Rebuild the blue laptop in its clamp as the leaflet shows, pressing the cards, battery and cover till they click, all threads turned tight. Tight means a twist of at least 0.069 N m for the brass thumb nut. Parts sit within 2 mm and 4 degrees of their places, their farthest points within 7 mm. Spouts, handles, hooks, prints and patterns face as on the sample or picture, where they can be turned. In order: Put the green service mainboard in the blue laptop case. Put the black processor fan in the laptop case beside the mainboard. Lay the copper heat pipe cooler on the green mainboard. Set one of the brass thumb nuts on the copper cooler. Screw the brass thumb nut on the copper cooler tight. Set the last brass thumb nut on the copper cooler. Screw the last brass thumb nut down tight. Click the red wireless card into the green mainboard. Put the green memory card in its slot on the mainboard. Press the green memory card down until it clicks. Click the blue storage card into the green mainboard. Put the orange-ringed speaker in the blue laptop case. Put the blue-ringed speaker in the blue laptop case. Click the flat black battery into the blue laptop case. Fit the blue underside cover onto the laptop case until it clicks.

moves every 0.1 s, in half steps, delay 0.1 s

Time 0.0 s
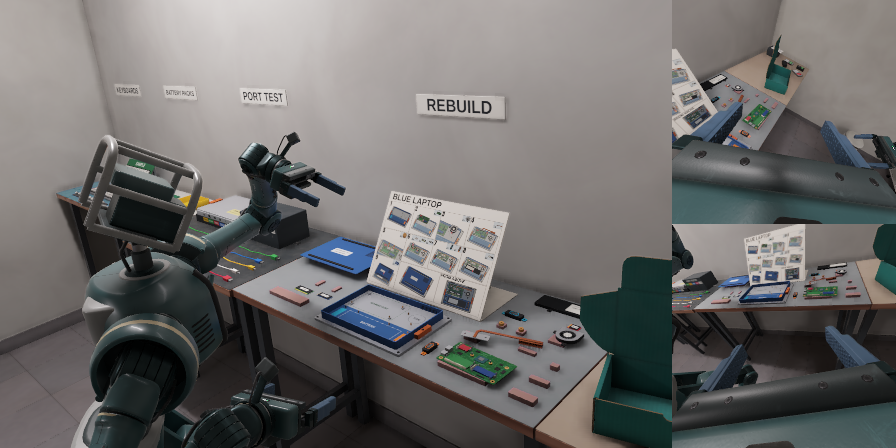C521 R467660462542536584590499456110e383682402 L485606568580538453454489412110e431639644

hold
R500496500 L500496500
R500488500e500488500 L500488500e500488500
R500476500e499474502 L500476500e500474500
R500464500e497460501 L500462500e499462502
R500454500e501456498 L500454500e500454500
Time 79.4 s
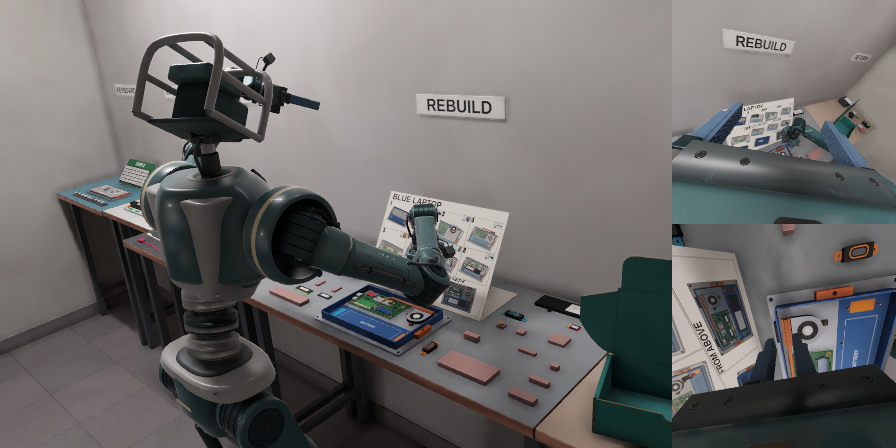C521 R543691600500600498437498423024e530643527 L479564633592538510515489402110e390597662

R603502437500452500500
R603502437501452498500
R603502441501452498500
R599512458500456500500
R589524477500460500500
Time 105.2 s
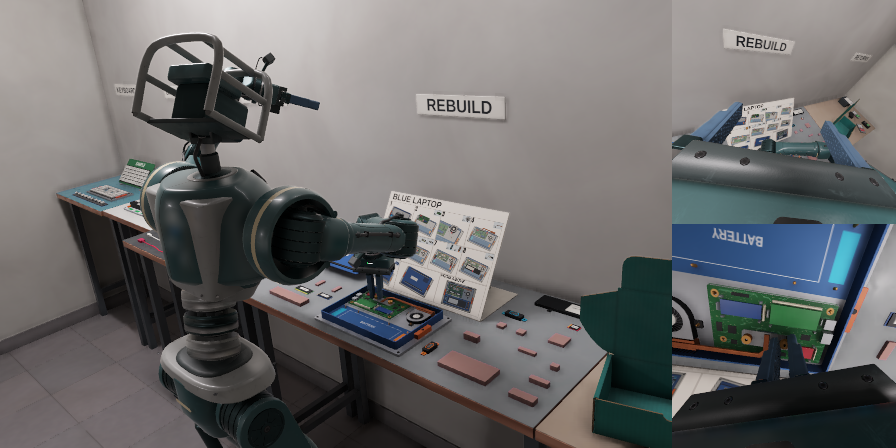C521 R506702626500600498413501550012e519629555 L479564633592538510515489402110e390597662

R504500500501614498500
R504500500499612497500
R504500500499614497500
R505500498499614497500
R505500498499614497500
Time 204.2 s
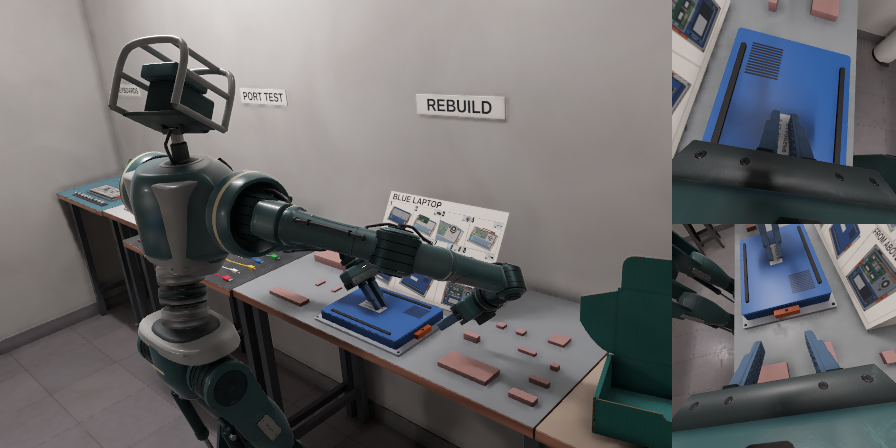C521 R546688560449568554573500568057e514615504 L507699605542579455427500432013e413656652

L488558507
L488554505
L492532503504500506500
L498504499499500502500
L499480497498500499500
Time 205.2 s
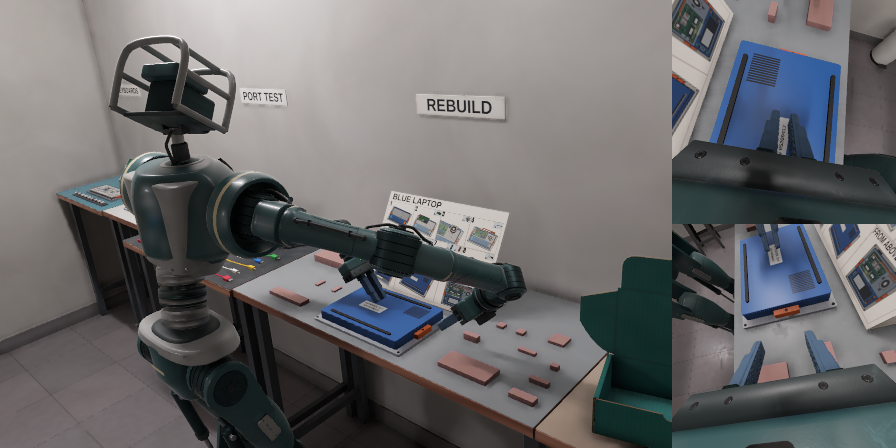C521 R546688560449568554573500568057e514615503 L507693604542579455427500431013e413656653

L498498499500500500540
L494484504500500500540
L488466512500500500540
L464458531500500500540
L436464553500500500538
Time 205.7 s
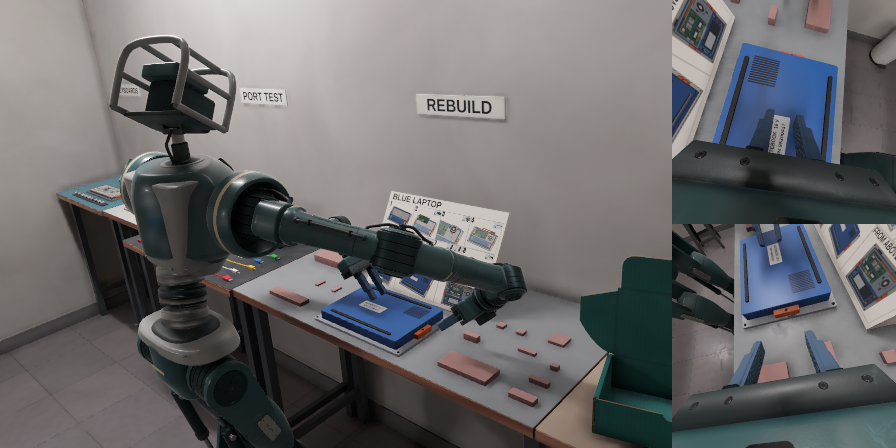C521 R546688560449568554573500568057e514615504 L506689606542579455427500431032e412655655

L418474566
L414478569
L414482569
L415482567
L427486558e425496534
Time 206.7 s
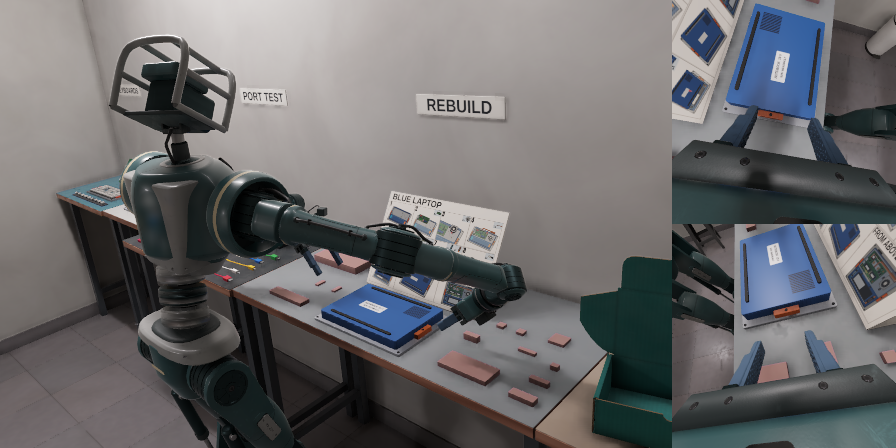C521 R546688560449568554573500568057e514615504 L474679632543579455427500431070e381654677

hold
hold
hold
hold
hold
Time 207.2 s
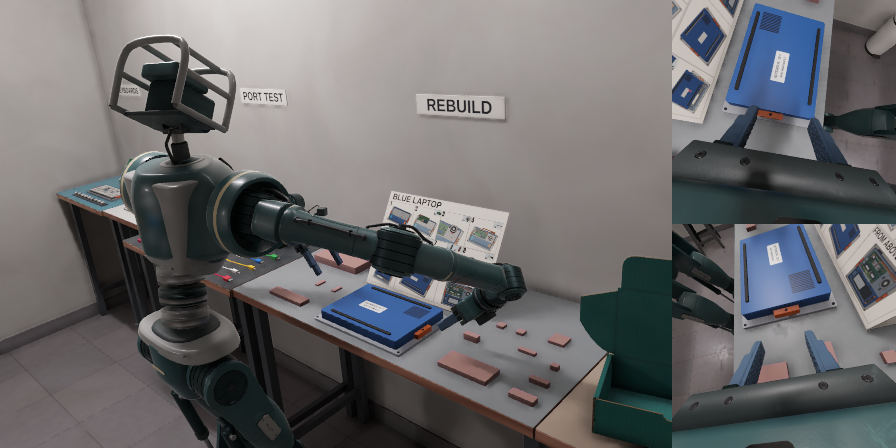C521 R546688560449568554573500568057e514615504 L474679632542579455427500431070e381654677

hold
hold
hold
hold
hold
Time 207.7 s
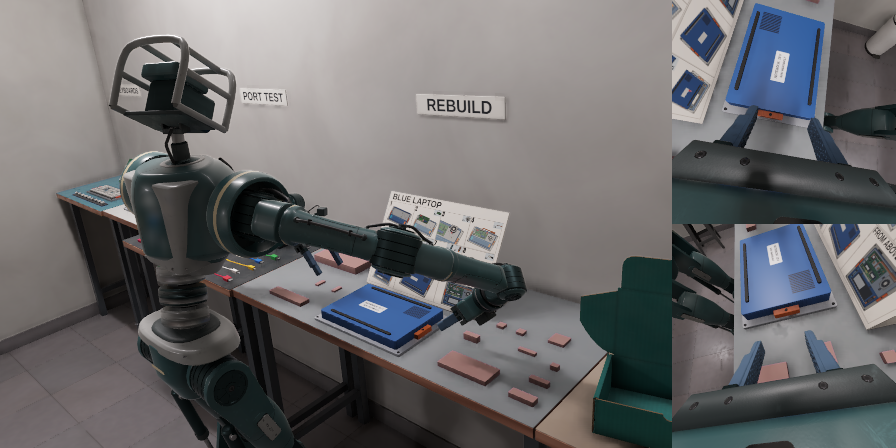C521 R546688560449568554573500568057e514615504 L474679632542579455427500431070e381654677

done
